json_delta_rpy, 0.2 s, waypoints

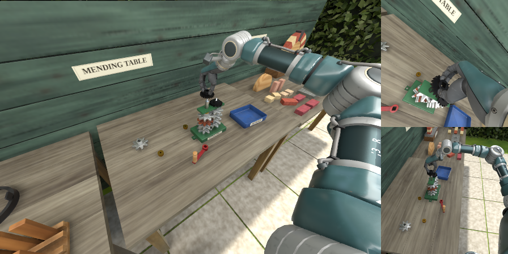R 627 -326 275, 0 0 -100, 98 20 0, 22, tips 15 28 124, 24 64 125, 6 66 125, -10 42 56, -22 42 51. Base. Head -23 42. Camera 131 -37 575, 68 -28 -68, -39 -92 0

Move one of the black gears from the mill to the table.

{"arm": {"position": {"x": 1.6, "y": 26.1, "z": 3.7}, "rotation": {"roll": -0.1, "pitch": 0.0, "yaw": -0.1}, "grip": 0.08, "thumb": {"thumb_x": 3.2, "thumb_y": 30.0, "thumb_z": -12.0}, "index": {"index_x": -2.1, "index_y": -13.3, "index_z": -4.4}, "middle": {"middle_x": -0.5, "middle_y": -13.6, "middle_z": -5.1}, "ring": {"ring_x": -0.1, "ring_y": -0.6, "ring_z": 0.1}, "little": {"little_x": 0.7, "little_y": -0.8, "little_z": 0.6}}, "base": {"forward": -0.2, "left": 0.2, "turn_left": 0.0}}
